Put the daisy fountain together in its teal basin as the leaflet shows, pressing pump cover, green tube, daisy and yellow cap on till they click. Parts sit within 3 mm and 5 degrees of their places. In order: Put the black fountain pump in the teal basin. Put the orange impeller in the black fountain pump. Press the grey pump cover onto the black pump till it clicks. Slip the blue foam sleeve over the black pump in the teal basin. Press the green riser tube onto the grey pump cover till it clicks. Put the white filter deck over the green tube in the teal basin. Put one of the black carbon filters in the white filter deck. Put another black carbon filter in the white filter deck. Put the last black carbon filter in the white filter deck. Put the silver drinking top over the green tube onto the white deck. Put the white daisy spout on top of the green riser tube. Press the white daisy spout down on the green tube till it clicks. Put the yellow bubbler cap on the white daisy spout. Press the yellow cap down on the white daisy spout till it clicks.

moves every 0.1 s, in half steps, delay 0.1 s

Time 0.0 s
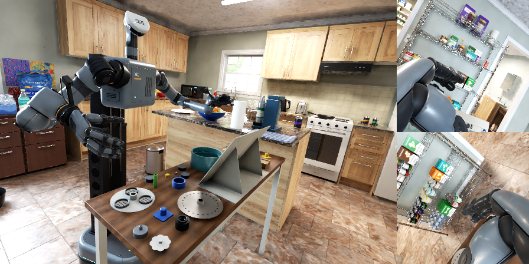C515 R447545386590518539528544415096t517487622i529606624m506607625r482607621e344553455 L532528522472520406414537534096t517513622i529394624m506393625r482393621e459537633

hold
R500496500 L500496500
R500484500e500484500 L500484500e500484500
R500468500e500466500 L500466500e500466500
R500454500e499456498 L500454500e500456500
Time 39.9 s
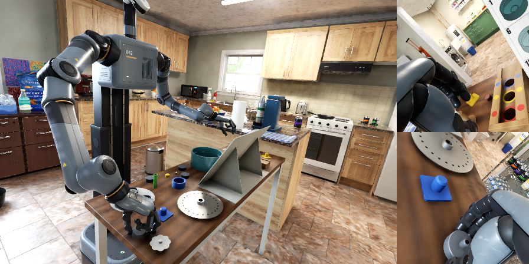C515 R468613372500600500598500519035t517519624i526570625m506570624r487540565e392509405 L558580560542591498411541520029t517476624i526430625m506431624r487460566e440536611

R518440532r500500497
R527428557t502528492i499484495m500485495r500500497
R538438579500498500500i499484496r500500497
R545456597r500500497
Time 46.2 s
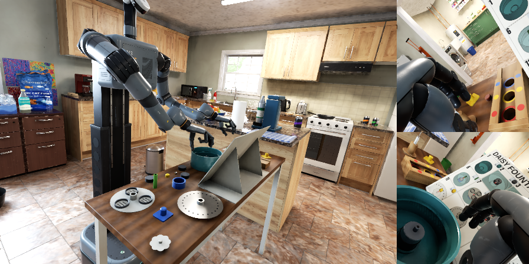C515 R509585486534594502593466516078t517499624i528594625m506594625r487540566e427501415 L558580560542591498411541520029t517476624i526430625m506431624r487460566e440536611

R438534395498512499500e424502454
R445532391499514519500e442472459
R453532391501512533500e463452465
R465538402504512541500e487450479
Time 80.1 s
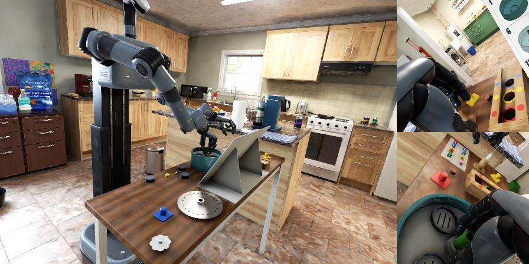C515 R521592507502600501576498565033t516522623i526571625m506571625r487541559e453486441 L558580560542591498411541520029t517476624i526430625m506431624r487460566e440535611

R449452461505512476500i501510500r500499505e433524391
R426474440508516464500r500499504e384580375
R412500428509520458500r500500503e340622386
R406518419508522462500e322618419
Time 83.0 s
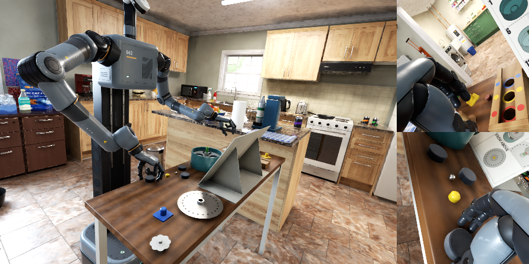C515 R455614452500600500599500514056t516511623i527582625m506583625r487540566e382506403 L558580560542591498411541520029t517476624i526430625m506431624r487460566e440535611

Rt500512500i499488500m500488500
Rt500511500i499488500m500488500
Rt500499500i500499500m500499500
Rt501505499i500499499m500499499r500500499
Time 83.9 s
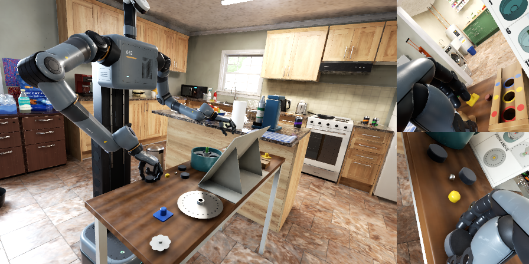C515 R455614452500600500599500514037t517520623i526573625m506574625r487540563e382506403 L558580560542591498411541520029t517476624i526430625m506431624r487460567e440535611

Rr500500497
Rt502516497m500491498r500500497
R500488500
R500470500
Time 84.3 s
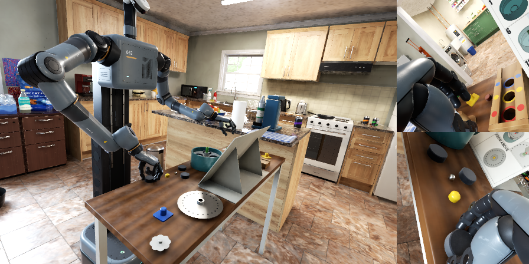C515 R455613452500600500599500514037t517520624i526573625m506573625r487540559e382505403 L558580560542591498411541520029t517476624i526430625m506431624r487460566e440535611

R508448506500496500500r500501499e510460485
R521422515500492500500e524442481
R543418527500488500500e543444483
R568436547500480500500r500501499e577460492
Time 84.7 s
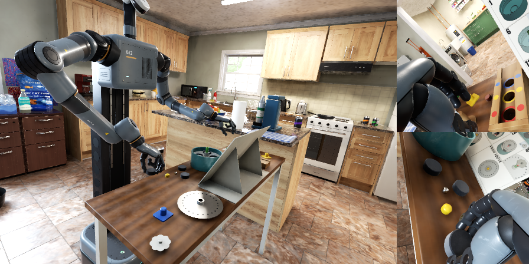C515 R459600454500600500598500518037t517520624i526572625m506573625r487541557e387495400 L558579560542591498411542520029t517476624i526430625m506431624r487460567e440535611

R588454560501474502500e606472505
R596468564501470502500e618476518
R598476565500470500500e619478530
R599478567500470500500e621472542
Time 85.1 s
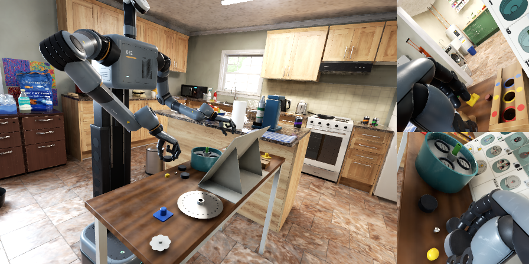C515 R478591467500600500593500537037t517520624i526572625m506573625r487542557e411489403 L558580560542591498411541520029t517476624i526430625m506431624r487460566e440535611

R599478567500470500500e615466552
R598478565499470498500e611464566
R599478567499470498500e601460575
R599478567500470500500e594460587
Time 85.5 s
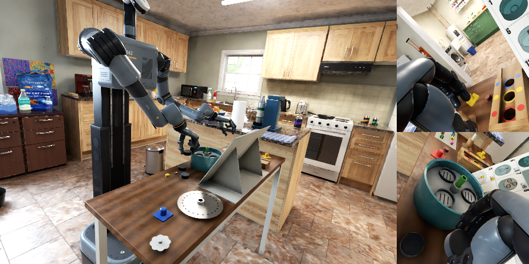C515 R500586481500600500582500558037t517520624i526572625m506573625r487542557e437481417 L558580560542591498411541520029t517476624i526430625m506431624r487460566e440535611

R598480565500470500500e588460601
R600482564502472499500e580470618
R588498558502476499500e560498614
R568524547500480500500
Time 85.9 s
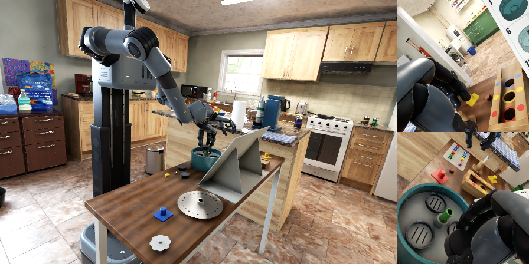C515 R522583496499600500566500575037t517520624i526572625m506573625r487542557e454476442 L558580560542591498411541520029t517476624i526430625m506431624r487460566e440535611

R544540531499486498500
R521544515
R502534501
R498516499
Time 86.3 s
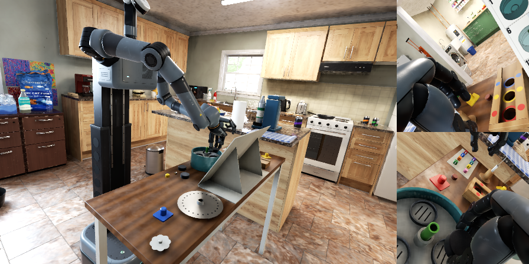C515 R531591502499600500559500580037t517520624i526572625m506573625r487542557e457486453 L558580560542591498411541520029t517476624i526430625m506431624r487460566e440535612

R499504498
hold
hold
R499502498
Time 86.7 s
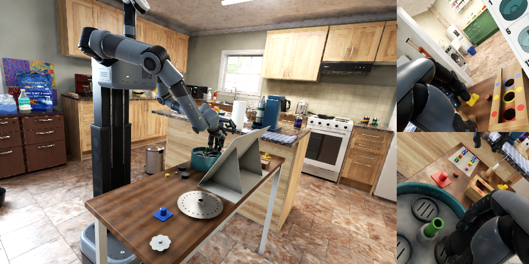C515 R530592502500600500560500580037t517520624i526572625m506573625r487542557e457486453 L558580560542591498411541520029t517476624i526430625m506431624r487460566e440535612

R501506496
R501510498
R500510500
R500508500
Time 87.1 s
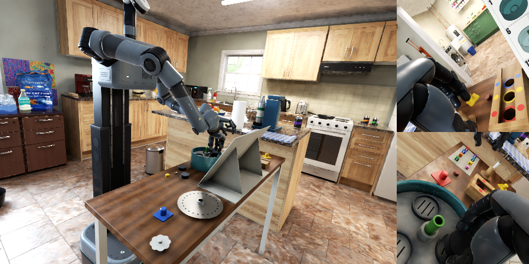C515 R531593501500600500560500580037t517520624i526572625m506573625r487542557e456488453 L558580560542591498411541520029t517476624i526430625m506431624r487460566e440535612

R498508501
R498508501
R499508498
R499508498
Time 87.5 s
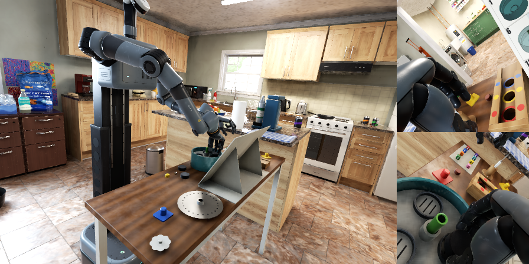C515 R530595501500600500560500580037t517520624i526572625m506573625r487542557e456490454 L558580560542591498411541520029t517476624i526430625m506431624r487460566e440535612

R500508500
R500506500
R500504500e497512497
R500504500
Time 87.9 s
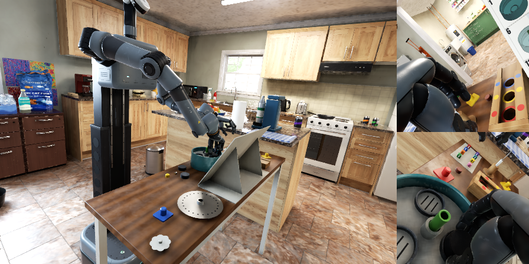C515 R531597501500600500560500580037t517520624i526572625m506573625r487542557e456492454 L558580560542591498411541520029t517476624i526430625m506431624r487460566e440535612

hold
R500504500
R500502500
hold
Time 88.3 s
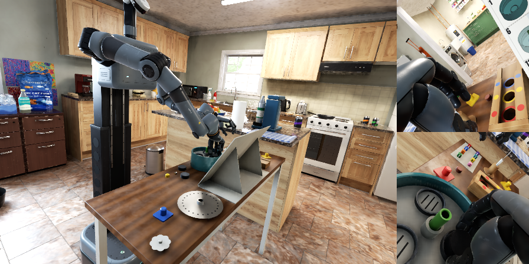C515 R531597501500600500560500580037t517519624i526572625m506573625r487542557e455493454 L558580560542591498411541520029t517476624i526430625m506431624r487460566e440535612

hold
Rt500512498i500494499m500493498 Lt500502500i500498500m500498500
Rt500504500i500498500m500498500 Lt500507500i501493500m500492500
R500500500t500499500i500501500m500501500 Lt500512500i501487500m500487500
Rt500499500i500501500 Lt500512500i501488500m500488500
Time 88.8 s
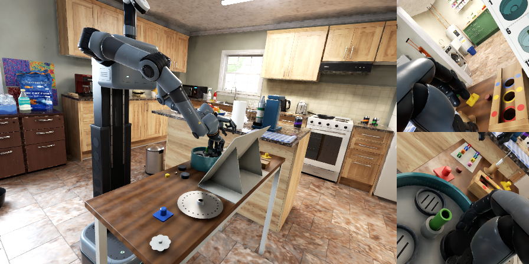C515 R531597501500600500560500580039t517518624i526573625m506574625r487542557e455493454 L558580560542591498411541520043t517483624i526423625m506423625r487460567e440535612

Rt500499500i500502500m500502500
Rt500498500i500502500m500502500
Rt500495500i501506500m500506500r500499502
Rm500504500r500499505
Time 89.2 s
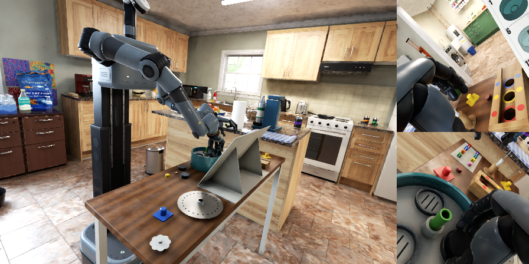C515 R531597501500600500560500580045t517515624i526576625m506577625r487542557e455493454 L558580560542591498411541520058t517490624i527416625m506416624r487460566e440535612

Rt500498500i500503500r500498506
Rr500499506
Rt500501500r500500505
Rr500500503
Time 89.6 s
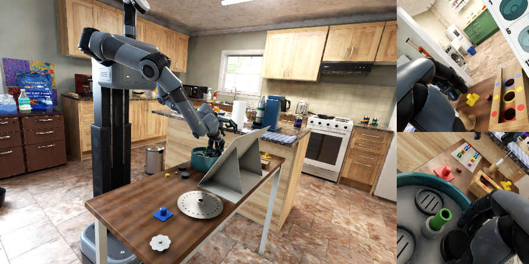C515 R531597501500600500560500580050t517513624i527579625m506579625r487540565e455493454 L558580560542591498411541520058t517491624i527416625m506416624r487460566e440535612

R500496500r500500502
R500494500
R499490496 L497500497500502500500
R495476483 L487502477503512503500
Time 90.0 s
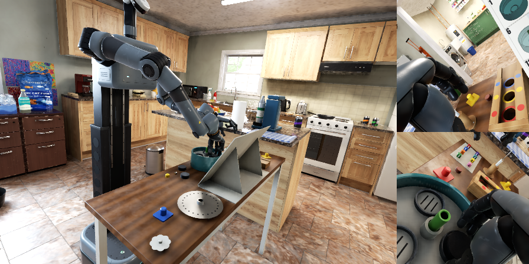C515 R531596501500600500560500580049t517514624i527579625m506579625r487540567e456491453 L558580559542591497411541520058t517491624i527416625m506416624r487460566e440535612

R491460461502502499500 L474504453505524509500
R482454432501512498500 L458506427509534516500
R473456408502524493500 L443506404510542520500
R463476396503538489500 L434500396508540519500e567456528
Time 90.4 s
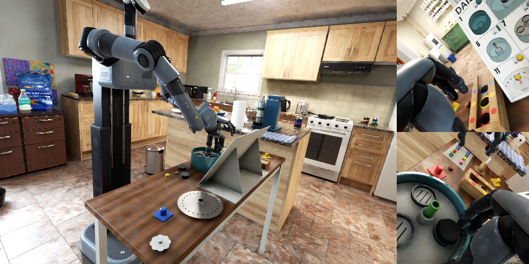C515 R527587487503600500567498574049t517514624i527579625m506579625r487540567e451482436 L548581545531595494415530544058t517491624i527416625m506416624r487460567e449528619

R455498388504550484500 L429494394507536517500
R450506385504552484500 L429490394506532515500
R451504381502548485500 L429488394504528513500
R452498385500542485500e378550438 L430492397501526512500
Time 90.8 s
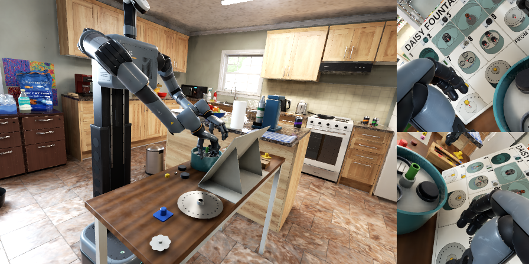C515 R517586462515599499589487544049t517514624i527579625m506579625r487540567e424495411 L532580521519598493426519565058t517491624i527416625m506416624r487460567e461525618

R450494386499540488500 L430500397503524512500
R450490387499536490500 L430510397505524511500
R450488385499534490500 L430520397505522509500
R452490385500536487500 L432530397505520509500
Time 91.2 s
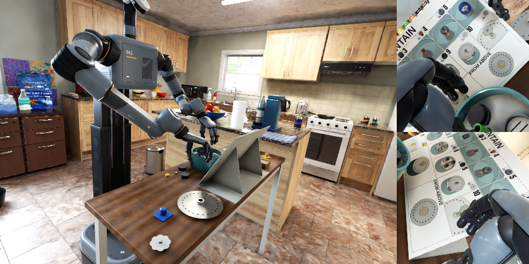C515 R507583437523597493596479518049t517514624i527579625m506579625r487540567e400500403 L516582499510599494438511578058t517491624i527416625m506416624r487460567e469532607

R454492384500540487500e409520495 L430536397505520509500e523540422
R459496383500546485500e421522502 L432542401504520507500e518536420
R469498386501550481500e434532511 L438548408504518507500e510532420
R473502395503550480500 L448556421504518507500
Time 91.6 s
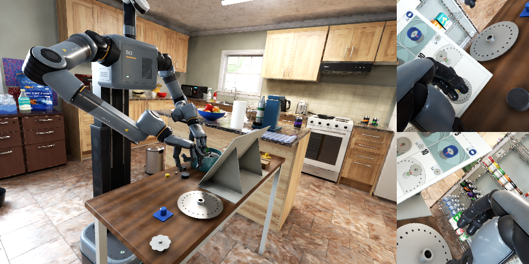C515 R498581411530594484593467485049t517514624i526579625m506579625r487540567e382505403 L501591477504600497450504586058t517491624i527416625m506416624r487460567e472540589

R479504408503546482500 L459560437504516505500
R488506437500534487500 L472554460504512505500
R493506462500520492500 L483544478501508504500
R498504486 L496524493
